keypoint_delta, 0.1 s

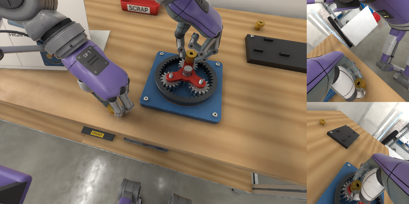R 92 235 270, 0 100 0, 98 0 -22, 20, tips 13 28 124, 24 63 125, 6 63 126, -10 42 56. L -90 279 151, 0 100 0, -86 0 50, 20, tips 15 -28 124, 23 -63 125, 7 -63 125, -10 -43 56. Base. Head 15 60. Camera 303, 0 86 50, 100 0 0

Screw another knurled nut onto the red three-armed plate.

R499499501516500499485500501t504511498i499494498m500493497r500501500 L500500500513500493488500508t501488497i499506498m500506498r500500500 B500500500
